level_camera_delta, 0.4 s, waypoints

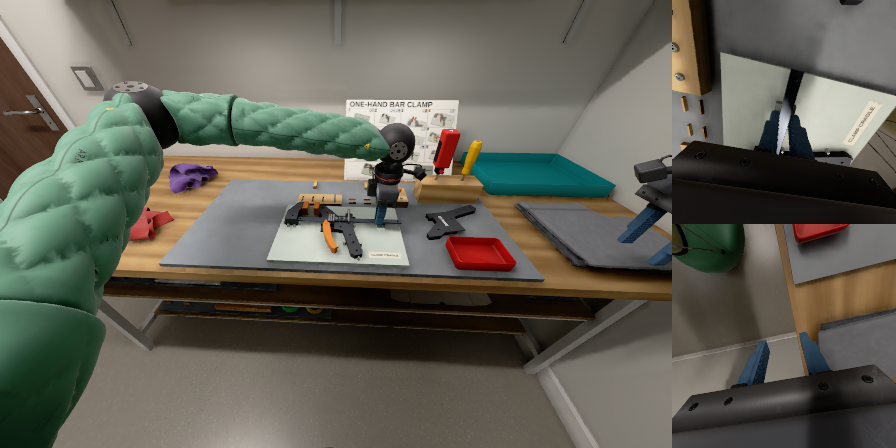R 537 280 279, 0 100 0, 6 0 100, 43. L 120 384 502, -5 100 1, -6 0 -100, 15. Base. Head 3 38. Camera 434, 0 63 78, 100 0 0

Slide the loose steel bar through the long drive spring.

L489500500500500501486 B500500500
